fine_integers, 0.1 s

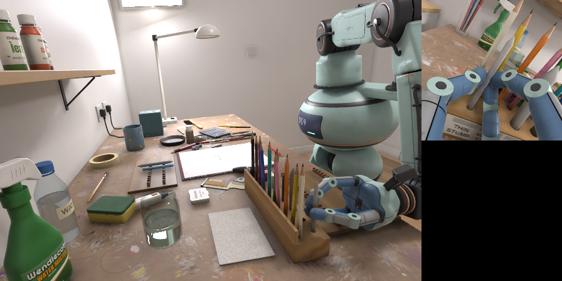R 367 468 81, 100 0 8, 0 -100 1, 3, tips 0 -15 149, 6 2 145, -7 2 145. Base. Camera 592 783 328, -16 -94 -30, -98 19 -7
36711,46833,8072,21312,130,23038,264,0,-1456,14878,581,218,14518,-683,227,14530,0,0,0

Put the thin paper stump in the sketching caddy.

36711,46832,7676,21319,131,23039,0,0,-398,14409,66,-457,14124,-256,-331,14218,-4,-5,0
